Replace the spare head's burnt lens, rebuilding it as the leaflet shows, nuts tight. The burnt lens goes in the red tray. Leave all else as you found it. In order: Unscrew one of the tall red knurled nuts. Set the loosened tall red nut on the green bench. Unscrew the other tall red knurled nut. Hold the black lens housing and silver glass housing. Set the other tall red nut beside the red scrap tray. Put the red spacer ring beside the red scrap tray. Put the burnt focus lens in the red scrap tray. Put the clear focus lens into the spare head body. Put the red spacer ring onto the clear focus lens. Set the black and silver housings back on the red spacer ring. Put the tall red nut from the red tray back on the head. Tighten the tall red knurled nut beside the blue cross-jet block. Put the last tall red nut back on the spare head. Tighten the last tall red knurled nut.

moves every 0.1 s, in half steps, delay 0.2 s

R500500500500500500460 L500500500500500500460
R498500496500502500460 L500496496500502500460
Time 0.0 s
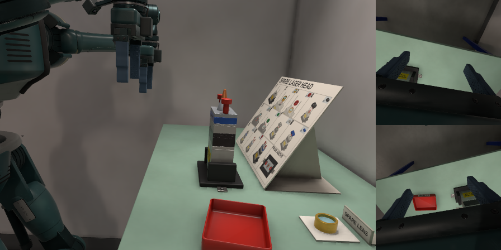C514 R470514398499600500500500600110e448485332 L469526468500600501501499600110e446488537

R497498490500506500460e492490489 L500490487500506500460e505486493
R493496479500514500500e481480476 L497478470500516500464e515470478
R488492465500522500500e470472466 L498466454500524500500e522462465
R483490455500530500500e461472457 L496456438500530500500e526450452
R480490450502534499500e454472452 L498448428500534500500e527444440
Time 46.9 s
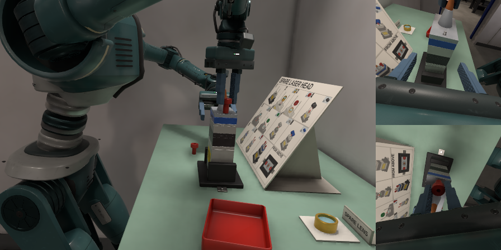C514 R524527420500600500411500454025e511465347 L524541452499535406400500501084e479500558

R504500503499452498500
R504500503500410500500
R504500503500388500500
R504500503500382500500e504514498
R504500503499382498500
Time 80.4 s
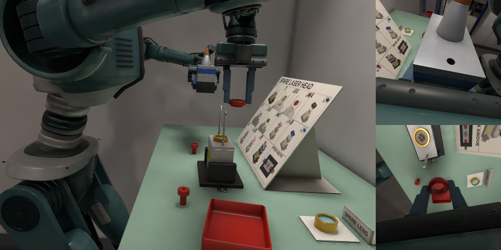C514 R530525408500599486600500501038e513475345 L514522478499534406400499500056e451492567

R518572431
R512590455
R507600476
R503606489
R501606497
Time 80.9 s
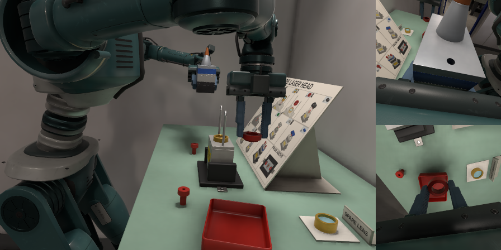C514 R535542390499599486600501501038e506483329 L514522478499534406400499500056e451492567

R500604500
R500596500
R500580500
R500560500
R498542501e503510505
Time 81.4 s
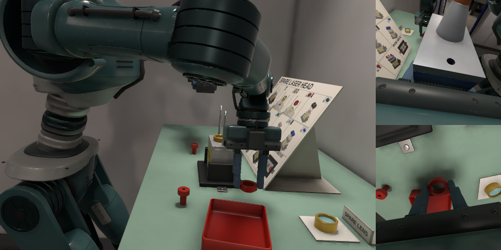C514 R535569389499599486600501501038e506496330 L515522478499534406400499500056e451492567

R500528500e502504504
R500512500e501502502
Re500502500
R497504499
hold
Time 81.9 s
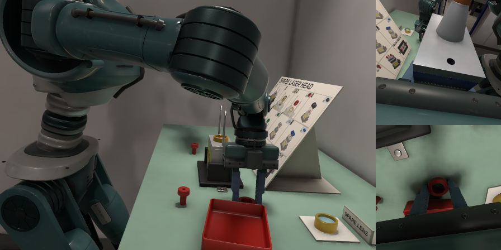C514 R535577389500599486600500501038e507500331 L514522478499534406400499500056e451492567

R497504499500500500517
hold
hold
hold
R500496500
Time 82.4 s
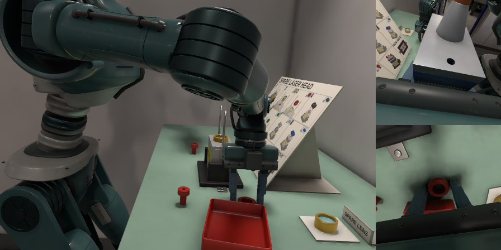C514 R535578389500599486600500501052e507500331 L515522478499534406400499500056e451492567

R500486500
R500468500
R499440498
R497414499
R498396501
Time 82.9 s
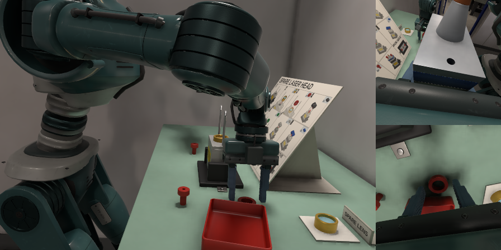C514 R535573389500599486600500501055e507499331 L515522478499534406400499500056e451492567

R498388501
R497384504
R496386509
R490394528
R485404551
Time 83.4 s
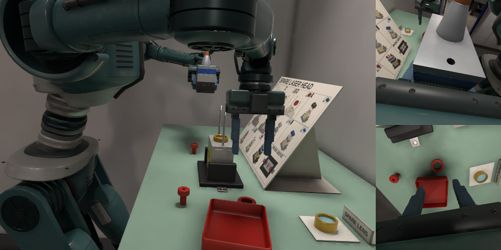C514 R535545390500599486600500501055e506487328 L515522478499534406400499500056e451492567

R478430578e531454563
R474456596
R471480606
R471496611
R471516606
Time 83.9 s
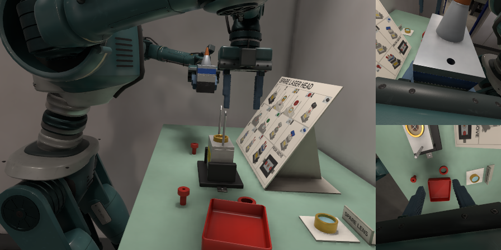C514 R530526408500599486600500501055e511476340 L514522478499534406400499500056e451492567

R474536596
R484562563
R493578529
R498570505
R499546498
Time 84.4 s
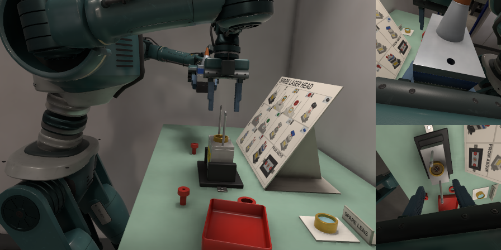C514 R524535430500599485600500501055e519477363 L514522478499534406400499500056e451492567

R499520498
hold
R500500500
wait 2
R499508498
R499518498
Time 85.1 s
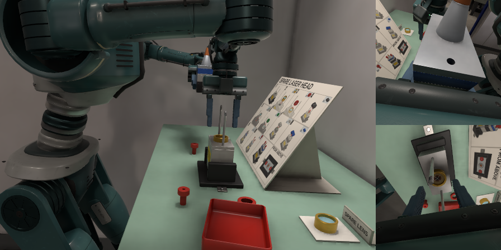C514 R524544431500599486600500501055e520483364 L515522478499534406400499500056e451492567

R499532498
R500538500
R500536500
R499524498
R497512499
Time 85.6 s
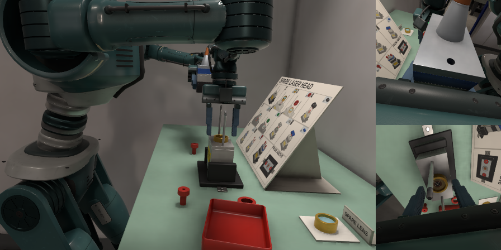C514 R524551431500599486600500501055e520486364 L515522478499534406400499500056e451492567

hold
hold
R500500500500500500472
hold
hold
hold
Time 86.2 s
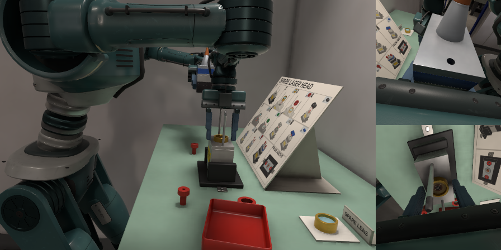C514 R524553431500599486600501501050e520488364 L514522478499534406400499500056e451492567

hold
hold
R500494500
R500482500
R497460499
R497438499
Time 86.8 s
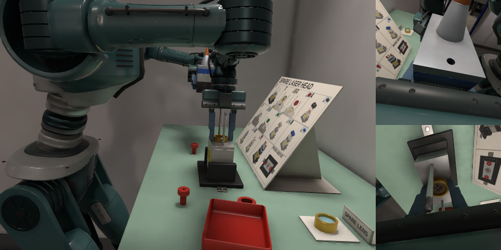C514 R524553431500599486600500501039e520488364 L515522478499534406400499500056e451492567

R497416499e494448497
R498398496
R500400475500502500500
R503420442500504500500
R505448413500506500500
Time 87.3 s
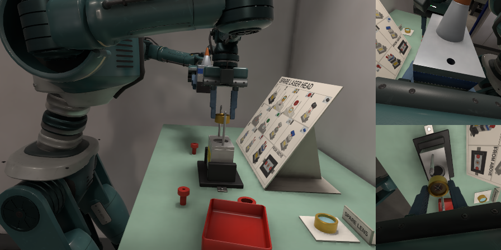C514 R524535430500599486600500501039e519478363 L515522478499534406400499500056e451492567

R508476396500508500500
R509496391500508500500
R510506388498508501500
R509514386498508501500
R507520390500508500500
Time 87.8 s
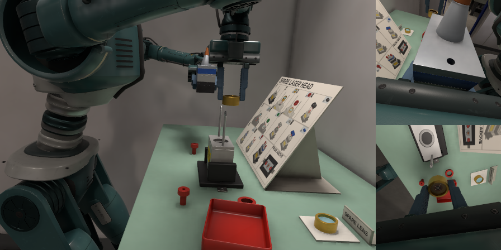C514 R526524409500599487600500495039e512474343 L514522478499534406400499500056e451492567

R505528391500510500500
R504534393500510500500
R503548401500508500500e437528434
R503562412498506501500e445526448
R502574431497506499500
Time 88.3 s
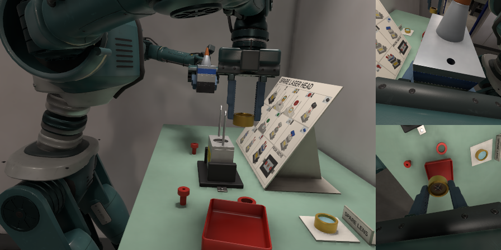C514 R528530380498599487599500487039e497481320 L514522478499534406400499500056e451492567

R501584456
R502576478
R501552493
R500526500
R498510501
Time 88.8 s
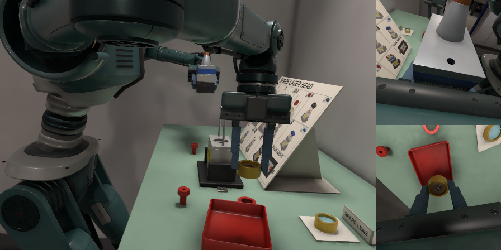C514 R528549365498599486599500483039e488489311 L515522478499534406400499500056e451492567

hold
hold
R496508500
R494518501
R488538504500502500500
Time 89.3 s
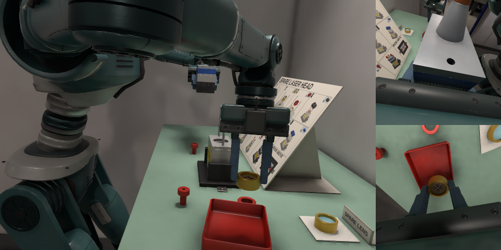C514 R528552365498599486599500483039e488490311 L515522478499534406400499500056e451492567

R485554506
R485566506500502500500
R490570503
R496562500
R498546501502500499500e505512504
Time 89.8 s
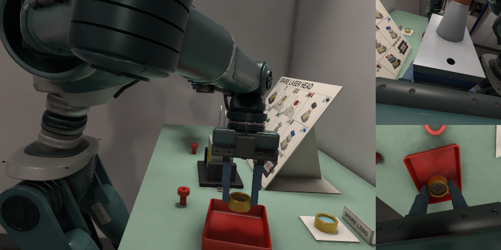C514 R525565366497599486598500482039e488494311 L514522478499534406400499500056e451492567

R500532500
R500520500
R500510500
hold
hold
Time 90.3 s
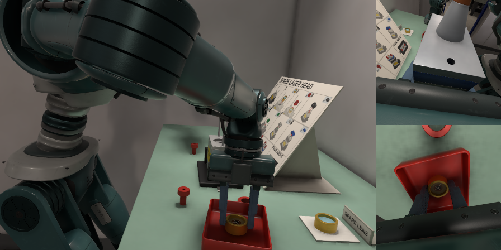C514 R525575366498599486598500482039e489498312 L514522478499534406400499500056e451492567

R499504498500500500514
R499504498500500500510
hold
R498500501
R498498501
R500488500
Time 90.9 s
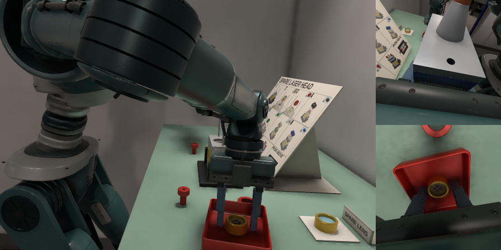C514 R525576366497599486598500482049e489499313 L515522478499534406400499500056e451492567

R500472500
R499448498500496500500
R499430498500488500511
R500430500500478500500
R503442501500468500500
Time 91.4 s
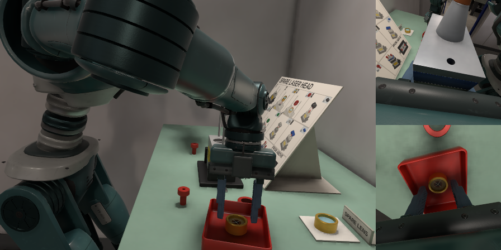C514 R525570366498599486599500483049e489497312 L515522478499534406400499500056e451492567

R509454500500464500500
R519464501500462500500
R530478504500462500500
R541488505500462500500e520490516
R548496506500464500500e524492519
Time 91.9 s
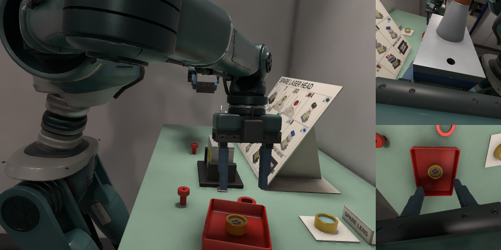C514 R527556366502599486599500510060e487491311 L514522478499534406400499500056e451492567

R553498506500462500500e524492519
R553500506499462498500
R553498506499462498500
R551500507499464498500
R551500507500464500500
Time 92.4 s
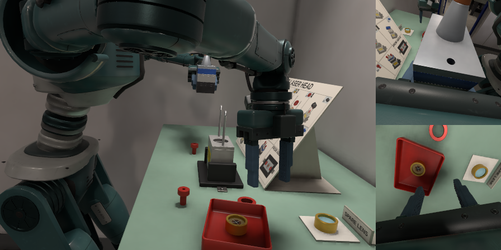C514 R540554368506599488590500543060e493489315 L515522478499534406400499500056e451492567

R553500506500462500500
R553498506499462498500
R553498506499462498500
R551500507499462498500
R551502507500462500500
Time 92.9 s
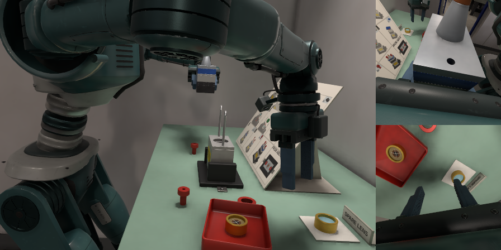C514 R553554370509599490571500570060e498490320 L515522478499534406400499500056e451492567

R551506507500464500500
R547522507500468500500
R537538505499472498500
R522540502501482497500
R509530500
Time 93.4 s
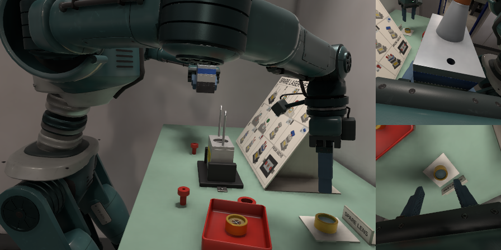C514 R567557371512599494545500589060e504491326 L514522478499534406400499500056e451492567

R502516499
hold
hold
hold
R498510496500500500493
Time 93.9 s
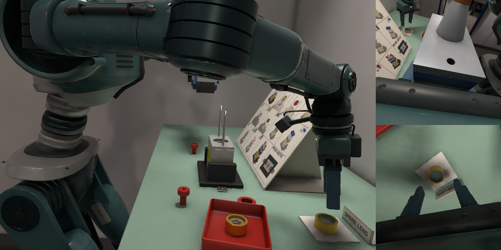C514 R570563372513599495537500593060e505495328 L515522478499534406400499500056e451492567

R498524496
R495542496
R495552496
R495548496
R499532498
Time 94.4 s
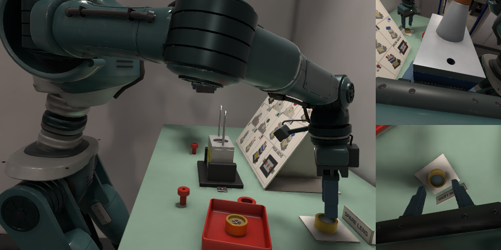C514 R569569371513599495537500593053e505497328 L515522478499534406400499500056e451492567

R500516500
hold
hold
R500498500500500500475
hold
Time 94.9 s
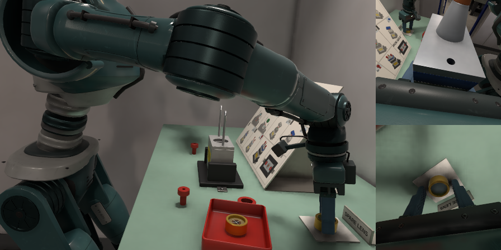C514 R569576371513599495537500593053e505500329 L515522478499534406400499500056e451492567

hold
hold
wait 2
R498498501
R498486501
R497468499
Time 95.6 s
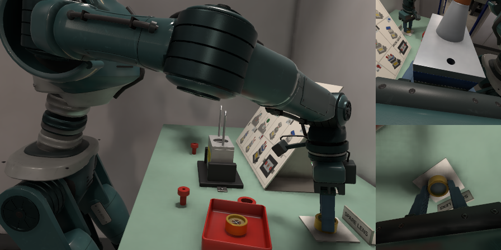C514 R569575371513599495537500593038e506500329 L515522478499534406400499500056e451492567

R496440502500502500500
R492418506500506500500e498454492
R481406524500516500500e501452497
R469404539500526500500e501454502
R458412552501534502500
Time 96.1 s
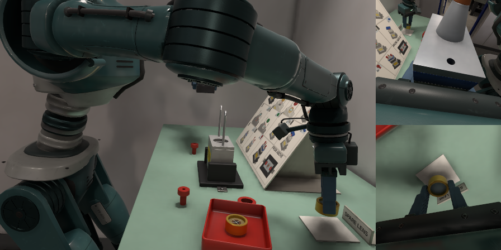C514 R569565372513599495539500592038e505495328 L515522478499534406400499500056e451492567

R453422557501538502500
R453428560501540502500
R453430561500540500500
R452430562500540500500
R450436563500540500500
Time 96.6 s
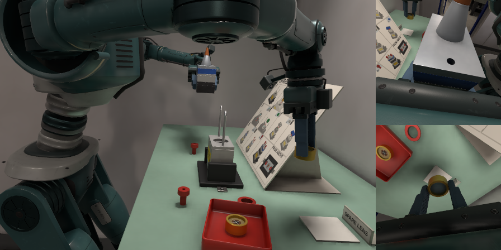C514 R559543384511599491564500577038e507484330 L515522478499534406400499500056e451492567

R448446564501540502500
R446454568501540502500
R444466573500540500500
R441476577500540500500
R438486579502540499500
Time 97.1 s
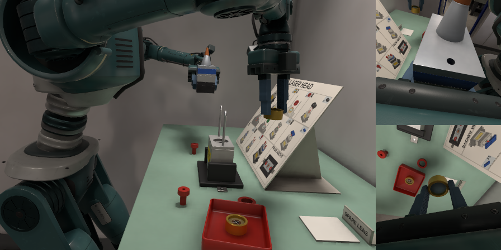C514 R546527401507599488587500549038e511476340 L515522478499534406400499500056e451492567

R439494581502540499500e517482561
R437508582501540502500e516486568
R440524578501538502500
R456558558502528499500
R474588532502516499500
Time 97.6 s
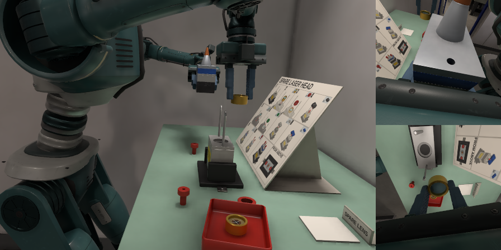C514 R531524422502599486599500515038e516471356 L514522478499534406400499500056e451492567

R490598510501508502500
R496586502
R500564500
R500540500
R500518500
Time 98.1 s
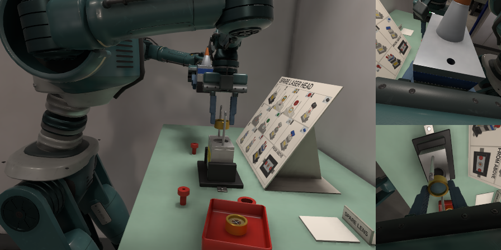C514 R524544430499599486600501501038e520480364 L515522478499534406400499500056e451492567

R499506498
hold
hold
R500502500
R500508500
